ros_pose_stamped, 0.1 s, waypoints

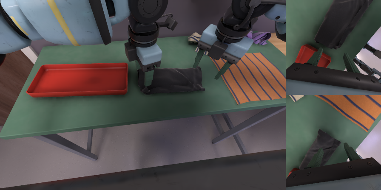R 489 -254 83, 4 -1 -100, -74 -67 -3, 67. L 494 -44 84, 4 0 -100, -96 -26 -4, 67. Base. Head -7 56. Camera 214 -9 381, 55 -7 -83, -12 -99 0
right_pose: {position: {x: 0.4887, y: -0.2542, z: 0.0826}, orientation: {x: -0.915, y: 0.404, z: -0.020, w: 0.005}}
right_gripper: {position: 0.0667}
left_pose: {position: {x: 0.4944, y: -0.0437, z: 0.0838}, orientation: {x: -0.794, y: 0.608, z: -0.015, w: 0.013}}
left_gripper: {position: 0.0670}
base: {forward: 0.0000, left: 0.0000, turn_left: 0.000}
head: {pan: -0.121, tilt: 0.979}

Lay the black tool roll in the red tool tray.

right_pose: {position: {x: 0.5002, y: -0.2553, z: 0.0805}, orientation: {x: -0.869, y: 0.495, z: -0.015, w: 0.005}}
right_gripper: {position: 0.0787}
left_pose: {position: {x: 0.5056, y: -0.0432, z: 0.0814}, orientation: {x: -0.777, y: 0.629, z: -0.009, w: 0.014}}
left_gripper: {position: 0.0790}
base: {forward: -0.0004, left: -0.0001, turn_left: 0.000}
head: {pan: -0.114, tilt: 0.975}
